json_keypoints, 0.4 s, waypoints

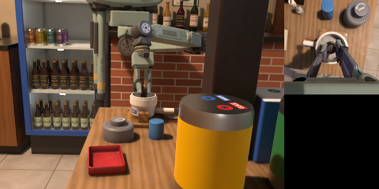R 657 -43 133, 39 -3 -92, -9 -100 0, 23. Camera 1733 -359 427, -93 27 -27, 27 96 3
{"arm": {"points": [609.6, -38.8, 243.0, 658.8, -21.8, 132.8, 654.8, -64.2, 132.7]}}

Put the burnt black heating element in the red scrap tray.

{"arm": {"points": [617.1, -42.8, 285.0, 665.1, -30.6, 174.4, 661.5, -64.7, 174.4]}}
